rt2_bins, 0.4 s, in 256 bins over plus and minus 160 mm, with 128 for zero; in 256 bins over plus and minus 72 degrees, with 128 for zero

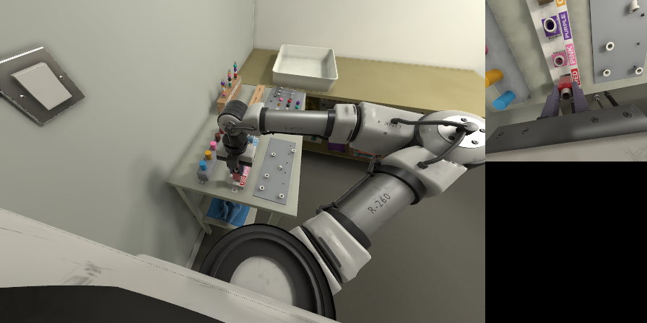R 540 124 78, 0 0 -100, 0 -100 0, 23. Camera 242 20 544, 59 16 -79, 27 -96 0

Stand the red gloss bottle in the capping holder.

0 128 128 126 128 128 128 212
